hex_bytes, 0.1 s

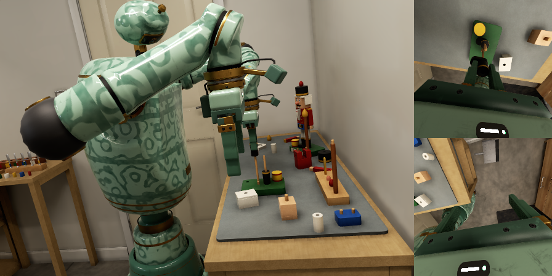R 26 164 525, 0 100 0, -16 0 -99, 110. L 114 283 1001, 0 100 0, -19 0 -98, 25. Base. Camera 1255, -4 23 97, 99 15 0

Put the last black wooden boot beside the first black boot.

8008008008008008000007FE807832800800800DDF800800800
